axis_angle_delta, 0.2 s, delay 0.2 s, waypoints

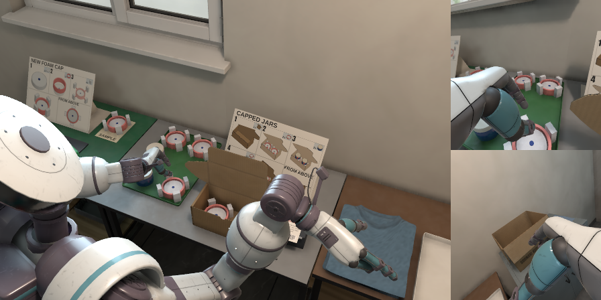R 513 -534 531, 65 -49 -58, -61 -80 0, 83, tips 21 -14 152, 22 125 154, 8 54 93. L 659 351 133, 47 -20 -86, -61 -77 -16, 14, tips 21 -34 153, 23 -83 155, 9 -54 93. Base. Camera -129 -640 1376, 56 48 -68, 63 -77 -2

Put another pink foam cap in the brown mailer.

right position: -0.1 0.0 0.1; rotation: -0.90 -0.07 -0.43 0.2; gripper: 8.5; thumb: 0.0 0.0 0.0; index: 0.0 0.4 -0.2; middle: 0.0 0.0 0.0
left position: 1.7 3.4 -1.1; rotation: -0.66 -0.27 0.70 17.6; thumb: 0.0 0.0 0.0; index: 0.1 0.0 0.0; middle: 0.0 0.0 -0.1
base: 0.0 0.0 0.0
